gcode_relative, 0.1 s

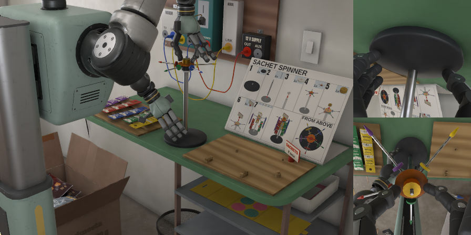R 546 -5 312, 1 -2 -100, 11 -99 2, 34, tips 0 -27 145, 23 99 132, 0 25 146, -23 102 130. L 528 12 37, 37 -49 -79, 71 70 -11, 95, tips 0 57 145, 23 -55 146, 0 -55 147, -23 -55 147. Base. Camera -553 -1020 682, 67 65 -37, 70 -72 0

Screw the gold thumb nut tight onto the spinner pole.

T1 G91 G1 X0.0 Y-0.3 Z-0.5 A-0.1 B0.7 C12.5 S34.4
T2 G91 G1 X0.0 Y0.0 Z0.0 A0.0 B0.0 C0.0 S94.5
